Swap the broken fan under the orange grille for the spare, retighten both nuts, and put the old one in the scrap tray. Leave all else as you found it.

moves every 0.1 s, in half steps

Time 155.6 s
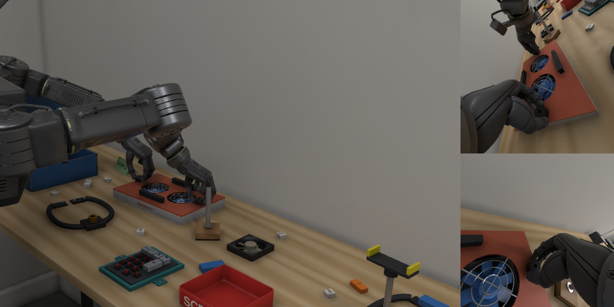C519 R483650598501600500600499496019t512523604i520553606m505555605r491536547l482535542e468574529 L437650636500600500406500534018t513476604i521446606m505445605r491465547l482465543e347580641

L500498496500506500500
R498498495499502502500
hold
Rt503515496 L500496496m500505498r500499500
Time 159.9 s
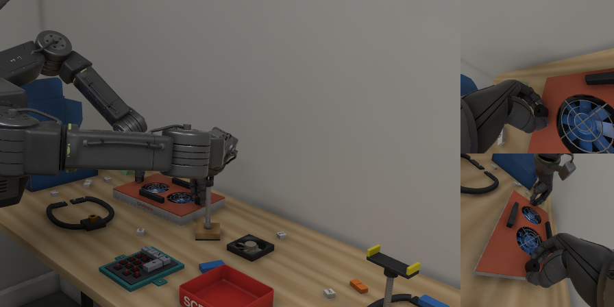C519 R484650597500600499462500593020t512522605i520555605m505555605r491534555l482533550e480588506 L438650635500600500504500400020t513477605i520444606m505444605r492466555l482467550e380561630

R498500499501586498500t502512497m500494498r500500497 L499498497500584500500t501485495e431514536
R497500497500596500500t502514496i499494498m500493497l501500498e500428504 L499498497498594499500t501484495i499509498m500508497l501500498e408532545
R494498498500600500500t502515495i499493498m500492497r500500498e501456509 L499498497498598499500r500500498l501500498e390556548
R496498499501602503500t502516495r500500498l500500498 L498498499501600498500r500500498e393564539
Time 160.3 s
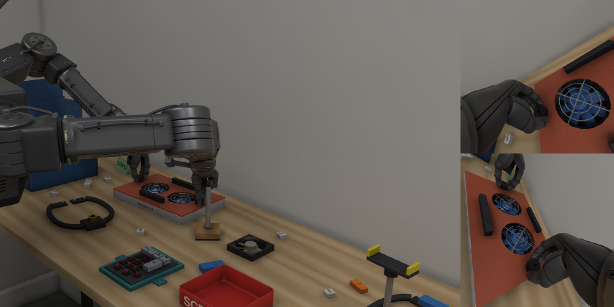C519 R484650597500600499513501599019t512524604i520555605m505555605r491534552l483533547e481577505 L438650635499600499454499411018t513476604i520445606m505445605r492466552l483467547e366565636

R498498499502610501500r500500498l500500498 L498496499501606498500r500500498l500500498e393562530
R498498499503620499500t504515496r500500498 L498496499501616498500
R497498501501620498500m499491497r500500498l500501498 L498498499500616500500r500500498l500500498e434522510
R498498499501614498500 L499498497501610498500
